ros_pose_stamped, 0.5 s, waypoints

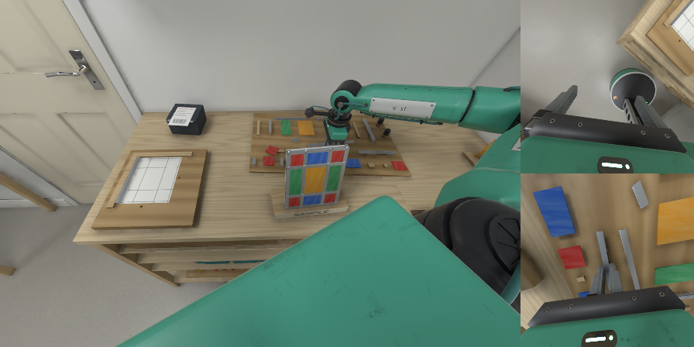R 463 -495 32, 0 0 -100, 87 -50 0, 9. L 384 401 274, 0 0 -100, 0 -100 0, 110. Base. Head -28 52. Camera 120 -36 548, 54 -29 -79, -47 -88 0
right_pose: {position: {x: 0.4627, y: -0.4946, z: 0.0318}, orientation: {x: -0.865, y: -0.502, z: -0.001, w: 0.000}}
right_gripper: {position: 0.0088}
left_pose: {position: {x: 0.3837, y: 0.4006, z: 0.2741}, orientation: {x: 1.000, y: 0.000, z: -0.001, w: 0.000}}
left_gripper: {position: 0.1100}
base: {forward: 0.0000, left: 0.0000, turn_left: 0.000}
head: {pan: -0.489, tilt: 0.904}

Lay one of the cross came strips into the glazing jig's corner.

right_pose: {position: {x: 0.4811, y: -0.4526, z: 0.1006}, orientation: {x: -0.865, y: -0.502, z: -0.002, w: -0.001}}
right_gripper: {position: 0.0000}
left_pose: {position: {x: 0.3835, y: 0.4006, z: 0.2742}, orientation: {x: 1.000, y: 0.000, z: -0.001, w: 0.000}}
